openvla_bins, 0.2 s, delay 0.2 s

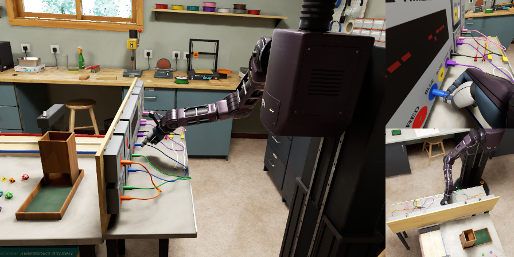R -215 69 1222, -69 72 4, -8 -13 99, 0, tips 11 34 104, 13 46 106, 6 36 54, -8 33 49, -18 33 45. Base. Camera 611, 6 -93 -38

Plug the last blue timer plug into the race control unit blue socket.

127 128 128 128 128 128 0 128 128 128 128 128 128 128 128 128 128 128 128 128 128 128 128 128 128
